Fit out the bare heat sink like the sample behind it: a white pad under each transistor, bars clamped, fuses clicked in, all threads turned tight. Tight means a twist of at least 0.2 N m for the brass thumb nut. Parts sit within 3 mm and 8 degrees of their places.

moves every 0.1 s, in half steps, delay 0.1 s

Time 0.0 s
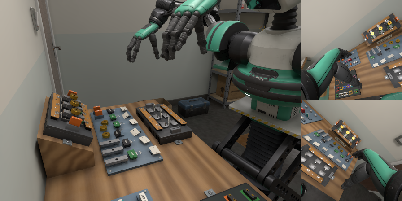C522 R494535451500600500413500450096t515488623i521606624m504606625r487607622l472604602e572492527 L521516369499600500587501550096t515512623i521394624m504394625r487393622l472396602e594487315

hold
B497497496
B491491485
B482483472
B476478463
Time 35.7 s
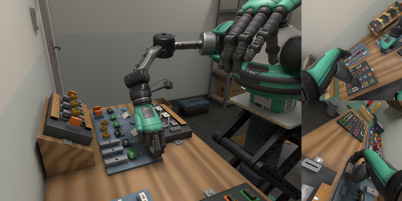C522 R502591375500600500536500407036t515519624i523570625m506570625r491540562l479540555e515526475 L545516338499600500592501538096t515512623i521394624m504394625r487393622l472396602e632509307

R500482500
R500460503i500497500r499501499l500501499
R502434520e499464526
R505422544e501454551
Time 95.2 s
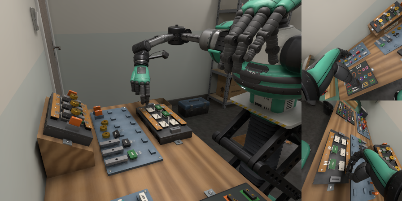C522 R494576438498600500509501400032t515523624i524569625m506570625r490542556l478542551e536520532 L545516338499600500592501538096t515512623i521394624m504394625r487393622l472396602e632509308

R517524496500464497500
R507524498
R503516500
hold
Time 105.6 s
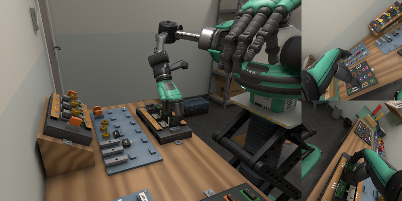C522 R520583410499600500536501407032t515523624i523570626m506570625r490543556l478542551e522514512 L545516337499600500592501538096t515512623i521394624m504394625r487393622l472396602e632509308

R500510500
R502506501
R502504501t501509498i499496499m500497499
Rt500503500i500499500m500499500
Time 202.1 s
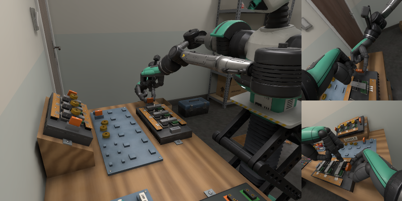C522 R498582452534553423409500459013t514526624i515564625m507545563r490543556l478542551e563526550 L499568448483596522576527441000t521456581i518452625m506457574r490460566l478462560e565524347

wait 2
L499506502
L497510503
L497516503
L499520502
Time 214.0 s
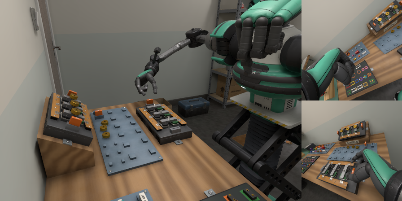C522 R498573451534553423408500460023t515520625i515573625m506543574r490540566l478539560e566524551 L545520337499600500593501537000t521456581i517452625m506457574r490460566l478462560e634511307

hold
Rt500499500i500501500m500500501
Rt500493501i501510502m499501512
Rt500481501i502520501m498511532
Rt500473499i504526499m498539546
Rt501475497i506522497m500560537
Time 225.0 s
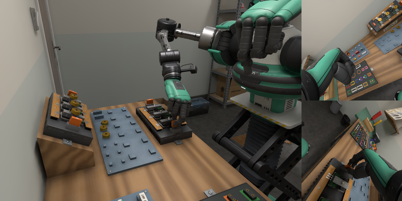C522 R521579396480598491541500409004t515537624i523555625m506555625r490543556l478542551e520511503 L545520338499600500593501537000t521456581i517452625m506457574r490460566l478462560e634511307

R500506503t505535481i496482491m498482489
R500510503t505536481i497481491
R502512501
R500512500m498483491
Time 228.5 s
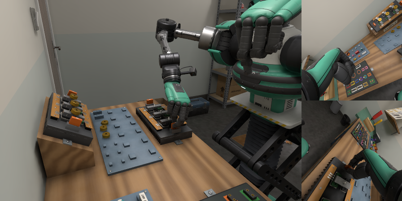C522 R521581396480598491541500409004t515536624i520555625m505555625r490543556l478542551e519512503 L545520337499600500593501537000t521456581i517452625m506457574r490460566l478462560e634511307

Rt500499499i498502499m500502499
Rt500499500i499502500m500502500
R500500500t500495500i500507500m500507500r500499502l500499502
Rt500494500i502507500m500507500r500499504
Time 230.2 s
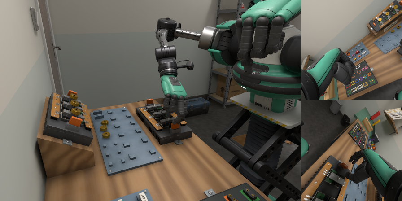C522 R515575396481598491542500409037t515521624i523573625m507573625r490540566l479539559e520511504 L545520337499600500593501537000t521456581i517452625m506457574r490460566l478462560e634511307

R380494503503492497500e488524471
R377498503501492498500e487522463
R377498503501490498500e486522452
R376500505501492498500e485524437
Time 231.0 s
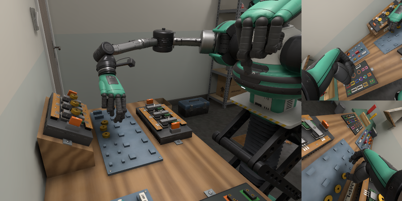C522 R468576397487599491553499415037t515521624i523573625m507573625r490540566l479539559e515522484 L545520337499600500593501537000t521456581i517452625m506457574r490460566l478462560e634511307

R471554497
R488544498
R493526499
R498512499
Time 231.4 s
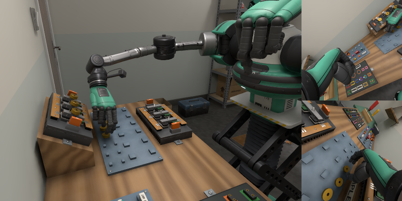C522 R462585397487599491554499416037t515521624i523573625m507573625r490540566l479539559e515528473 L545520337499600500593501537000t521456581i517452625m506457574r490460566l478462560e634510307

hold
R500500500
hold
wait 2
R499506502
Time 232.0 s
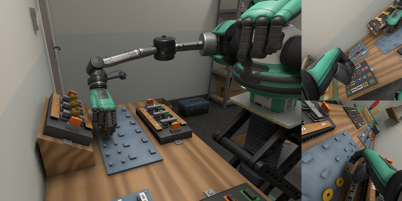C522 R462586397487599491553499415037t515521624i523573625m507573625r490540566l479539559e516529472 L545520337499600500593501537000t521456581i517452625m506457574r490460566l478462560e634510307

R499514502
R500518500
R498518499
R497514500
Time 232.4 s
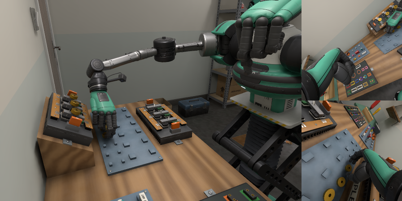C522 R462589397487599491553499415037t515521624i523573625m507573625r490540566l479539559e516530472 L545520337499600500593501537000t521456581i517452625m506457574r490460566l478462560e634510307

R500508500t500502500i500498500m500498500
R500502500t500508500i500492500m500492500
R500500500t500503500i500497500m500497500
Rt500505499i500498499m500498499r500500499l500500499
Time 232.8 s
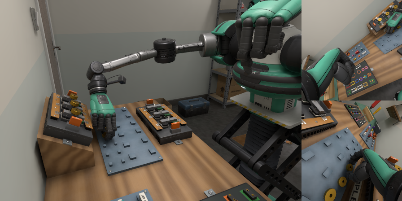C522 R461591397487599491553499415027t515526624i524567625m507568625r490540566l479539559e516531471 L545520337499600500593501537000t521456581i517452625m506457574r490460566l478462560e634510307

Rt500500501i500498500m500498500r499500500l500500501
Rt500503500i500496500m500496500l500500501
hold
Rt500505500i500496500m500496500
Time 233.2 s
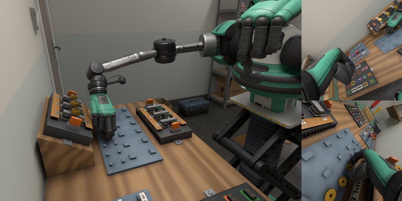C522 R461591396487599491553499415024t515527624i524565625m507566625r490540566l479539560e516531471 L545520337499600500593501537000t521456581i517452625m506457574r490460566l478462560e634510307

Rt500499500i500499500m500499500
Rt500505499i500498500m500499500r500500499l500500499
Rt501511497i499495499m499497499r500500497l501500497
Rt501515496i499494498m499495498
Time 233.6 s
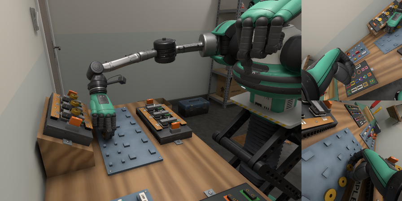C522 R461591396487599491553499415021t515528624i524565626m507564625r490540566l478539560e516531471 L545520337499600500593501537000t521456581i517452625m506457574r490460566l478462560e634510307

Ri499493497r500500497l501501497
Rt501514496i499491497m500493497r500500497l501500497
hold
Rt501515496m500493498r500500497l500500498
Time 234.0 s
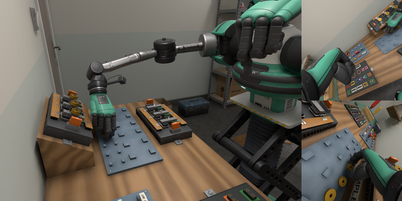C522 R461591397487599491553499415018t515530624i524564625m506563624r490540562l479539556e516531471 L545520337499600500593501537000t521456581i517452625m506457574r490460566l478462560e634510307

Rr500501497l500500498
R500496500l500500498
R502480501r500501497l500501498
R507458504501498498500
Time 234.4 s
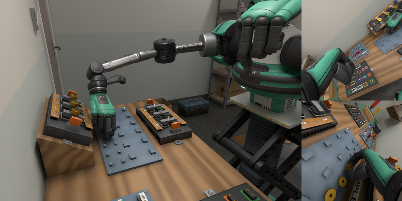C522 R461591397487599491553499415018t515530624i524564625m506563625r490541559l479539553e516531470 L545520337499600500593501537000t521456581i517452625m506457574r490460566l478462560e634510307

R515428513501492498500
R528412526501480498500m500493497r500501499l500501499e494452535
R551430548504448498500e497460529
R573464572508416496500e499480520
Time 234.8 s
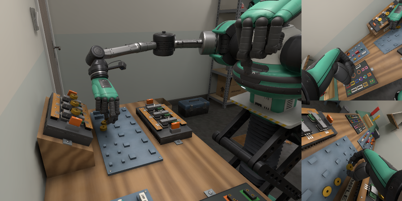C522 R465576400488599491562500422018t515530624i524564625m506563625r490542557l478541552e515525476 L545520337499600500593501537000t521456581i517452625m506457574r490460566l478462560e634510307

R582488582507396495500t502515495i498491497r500502499l500501499e500492518
R584498587505390494500e502496525
R586500588502390494500e500496534
R586500588500392494500e504492548
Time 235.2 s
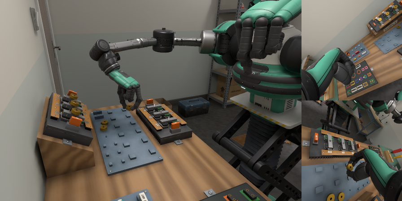C522 R482573417498599490599500483018t516530624i523564625m506563625r490543556l478542551e515522482 L545520337499600500593501537000t521456581i517452625m506457574r490460566l478462560e634511307

R581500584498398496500e504492551
R573500575497406495500e507492550
R559506560497422495500e508484541
R545512546497442495500e509482533
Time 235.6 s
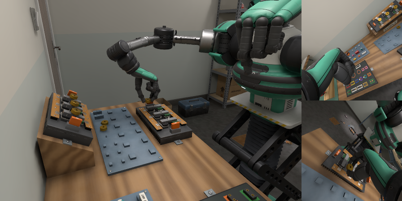C522 R498573434507599489586499551018t516530624i523564625m506563625r490544556l478542551e516520493 L545520338499600500593501537000t521456581i517452625m506457574r490460566l478462560e634511307

R525516526498466496500
R511518512
R503512503
R500506500
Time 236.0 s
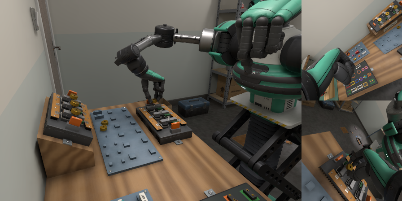C522 R503576438511599490574498567018t516530624i523564625m506563625r490544556l478542551e517518497 L545520337499600500593501537000t521456581i517452625m506457574r490460566l478462560e634511307

hold
hold
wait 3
R503500500t500515496i499491498
R504502501
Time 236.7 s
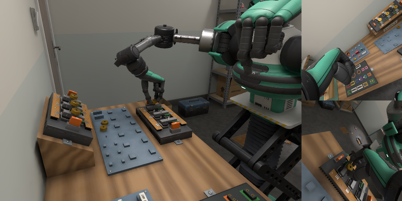C522 R503577438512599490574498567018t516530624i523564625m506563625r490544556l478542551e517519497 L545520337499600500593501537000t521456581i517452625m506457574r490460566l478462560e634511307

R504506501
R503506500
R501506498
R500504500
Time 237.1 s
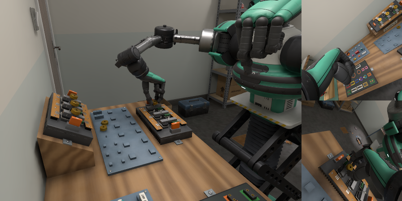C522 R503578438512599490574498567018t515530624i524563625m506563625r490544556l478542551e517519497 L545520337499600500593501537000t521456581i517452625m506457574r490460566l478462560e634511307

R500504500
hold
hold
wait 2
R501500498499524502500
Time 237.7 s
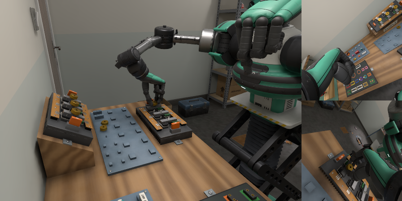C522 R503579438512599490574498567018t515530624i524563625m506563625r490544556l478542551e517519497 L545520338499600500593501537000t521456581i517452625m506457574r490460566l478462560e634511307

R503500500499554502500
R502500501500586500500e514504551
R502500501500608500500
R503500500500620500500t502516495i498491497m500494498e539502593
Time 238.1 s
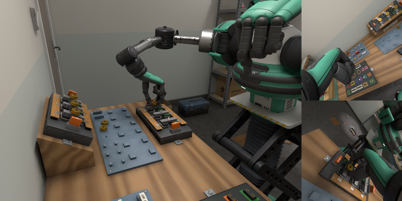C522 R503579438506599487593499538018t515530624i524563625m506563625r490544556l478542551e518520503 L545520338499600500593501537000t521456581i517452625m506457574r490460566l478462560e634511307

R503500500498622499500
R503500500498622499500
R503500500499624502500e566504592
R501500498499622502500
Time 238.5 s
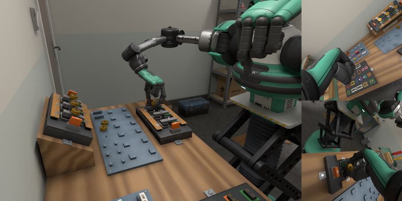C522 R503579439493599487589500454018t515530624i523563625m507563625r490544556l478542551e528522523 L545520338499600500593501537000t521456581i517452625m506457574r490460566l478462560e634511307

R501500498499618502500
R501500498497606500500
R500500497497594500500
R500500497498588499500
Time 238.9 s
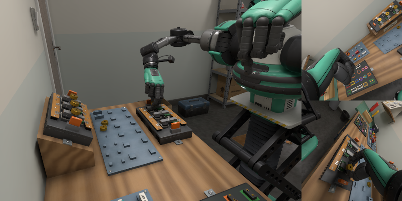C522 R503579439484599497524501403018t515530624i523563625m507563625r490544556l478542551e541523537 L545520337499600500593501537000t521456581i517452625m506457574r490460566l478462560e634511307

R500500497500588500500
R500500497500586500500
R500500497500588500500e477490481
R498500499500594500500
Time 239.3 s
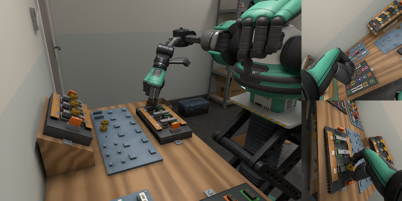C522 R503579439484599506463500407018t514530624i523563625m507563625r490544556l478542550e544523540 L545520337499600500593501537000t521456581i517452625m506457574r490460566l478462560e634511307

R498500499502602501500
R497502497503610500500
R497500497503618500500
R496500499503624500500e419486379
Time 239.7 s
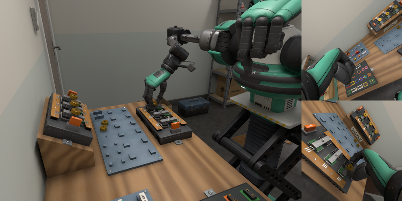C522 R503579439491599514411498455018t514530624i523563625m507563625r490544556l478542550e533520529 L545520338499600500593501537000t521456581i517452625m506457574r490460566l478462560e634510307

R497500500503626500500e434484374
R497500500503624500500t504516495e453462379
R500502500504622498500t503514496i499492498m500495498e472432387
R500500500504606498500t501506499i500497499m500498499e488428409
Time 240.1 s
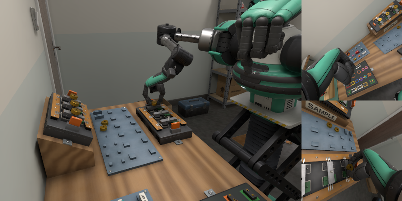C522 R503579438504599514408498540018t514530624i523563625m507563625r490544556l478542550e520516506 L545520337499600500593501537000t521456581i517452625m506457574r490460566l478462560e634510307

R502500501503580500500t500499500i500501500m500501500e499440436 Le503500500
R503500503492528509500t500499500
R505500504482474521500t500498500i499501500m500501500e516474537
R505500504482426519500t500497500i500502500m500502500
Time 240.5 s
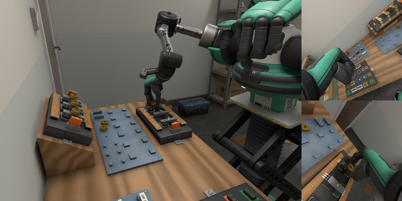C522 R503579438508599509441497581021t514529624i524565625m507565625r490544556l478542550e519504494 L545520337499600500593501537000t521456581i517452625m506457574r490460566l478462560e634510307

R503498503489396507500t500495500i500504500m500504500
R502498501497382500500t500496500i500503500m500504500
R500498500500378500500r500499501l500499501e555548627
R500498500500380500500i500501500r500499502l501497503
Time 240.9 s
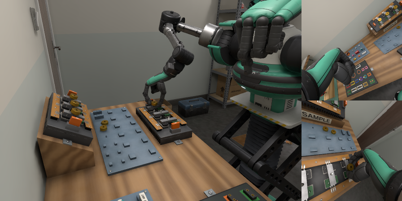C522 R503579438498600501404498528029t514524624i524569625m507568625r490544556l478542550e525504513 L545520337499600500593501537000t521456581i517452625m506457574r490460566l478462560e634510307

R497498503499384502500t501500500r500498506l500499504
R497498503499392502500r500499504l501498504
R499500502499404502500r500498506l501499505
R497500500497410500500r500499505
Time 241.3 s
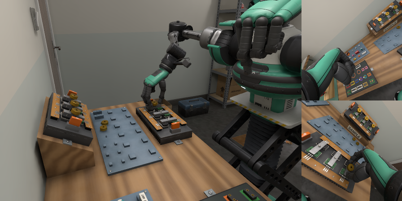C522 R503579439498600502415499448031t515524624i523569625m507570625r490541560l478540554e539516535 L545520338499600500593501537000t521456581i517452625m506457574r490460566l478462560e634510307

R496500502498414499500l500500503
R493498502498418499500l500500502
R494498500498418499500r500500501
R496498502500414500500e474504481 Le500498500
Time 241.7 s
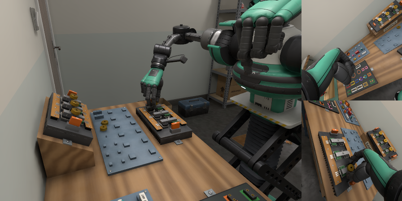C522 R503579439499600501462501407031t515524624i524569625m507570625r490540565l478539559e544519539 L545520337499600500593501537000t521456581i517452625m506457574r490460566l478462560e634510307

R499500502500406500500
R500500500500398500500e449508452
R498498499500388500500
R498500499498380499500
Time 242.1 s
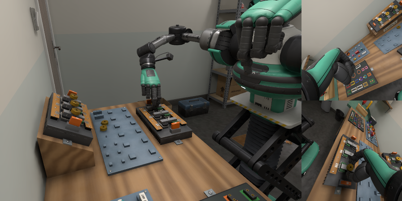C522 R503579439499600501528501404031t515524624i524570625m507570625r490540566l479539559e536520533 L545520338499600500593501537000t521456581i517452625m506457574r490460566l478462560e634510307

R500500497498376499500e434490405
R501500498500376500500
R501498498502376501500e450490398
R500500500502376501500t500504500i500496500m500496500e460486401
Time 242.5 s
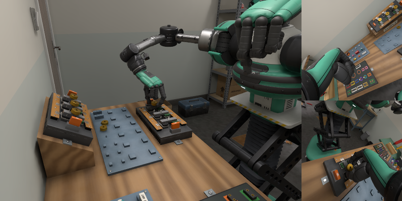C522 R503579438500600499592499460031t515524624i524570625m507570625r490540566l479539559e523519515 L545520337499600500593501537000t521456581i517452625m506457574r490460566l478462560e634510307

R500500500502376501500i500495500
R499500502503386503500t500504500i500495500m500495500e483486430
R499500502503408503500t500504500i500497500
R499498502503446503500t500504499i500498499
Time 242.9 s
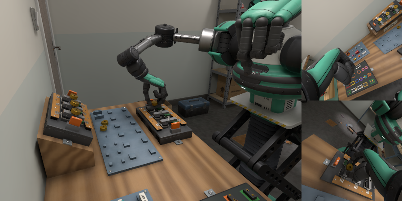C522 R504579438501600500590499543023t515527624i524565625m507566625r490540566l479539559e517517497 L545520337499600500593501537000t521456581i517452625m506457574r490460566l478462560e634510307

R499500502502500501500t501510497i499495498m499497498r500500497l501501498
R499500502502552501500t501515495i499492497m499494497e505500522
R499500502502592501500r500500497l501501497
R500498503500614500500t503514496i499491498r500500497e517506567
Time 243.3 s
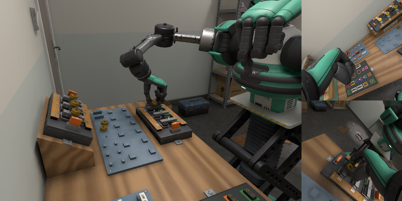C522 R503579438501600501587499549018t514530623i524565625m506563624r490540564l479539558e517517496 L545520337499600500593501537000t521456581i517452625m506457574r490460566l478462560e634510307

R500498503500622500500m500495499l500500498
R500498503500624500500r500500497l500500498e538504595
R502498504500626500500r500500497l500500498
R502498504500626500500
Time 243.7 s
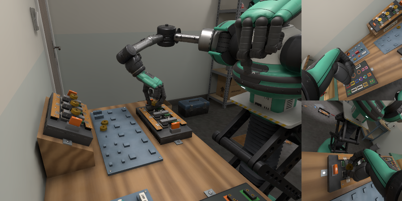C522 R503579438500600501595500469017t513531623i524564625m506562624r490540561l479540555e522518512 L545520337499600500593501537000t521456581i517452625m506457574r490460566l478462560e634510307

R503498503499624502500t505515496r500501497l500501498e568502596
R503498503499620502500
R503498503497612500500
R504500501497604500500t505514496m500496498r499501499l500501498
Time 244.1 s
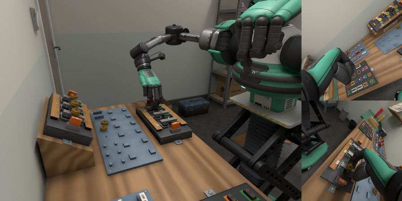C522 R503579439499600501536502407017t513531624i524564625m506562624r491541557l479541553e534519531 L545520337499600500593501537000t521456581i517452625m506457574r490460566l478462560e634510307

R504498498497596500500
R504498498499592502500t505513496r499501499
R504498498500590500500
R504498498500590500500
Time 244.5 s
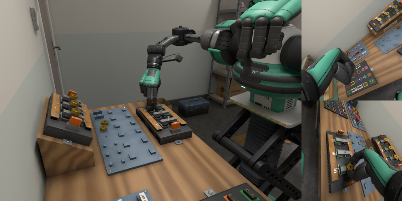C522 R503579439499600501466501406017t514531624i524564625m506562624r490542556l478542551e544521539 L545520338499600500593501537000t521456581i517452625m506457574r490460566l478462560e634510307

R504498498499592502500
R504498495500596503500e457484464
R504500495502606501500
R503498497502614501500e418466408
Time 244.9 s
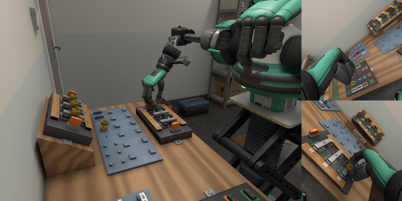C522 R503579439499600501415499447017t514531624i524564625m506562624r490542556l478542551e540520536 L545520338499600500593501537000t521456581i517452625m506457574r490460566l478462560e634510307

R501498496500620503500t505514496i498491497r500501500
R501498496500624503500
R500498494502624501500e438480372
R501500496503616500500e459460381
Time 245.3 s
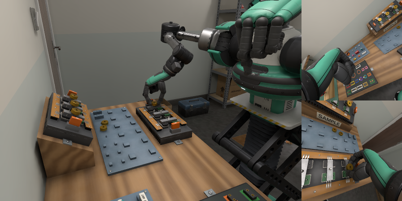C522 R503579439498600501404498528017t514530624i524564625m506562624r490543556l478542551e524515516 L545520337499600500593501537000t521456581i517452625m506457574r490460566l478462560e634511307

R501498496502594501500e479444407
R500498497502568501500e493452437 Le498506499
R498498499502536501500
hold
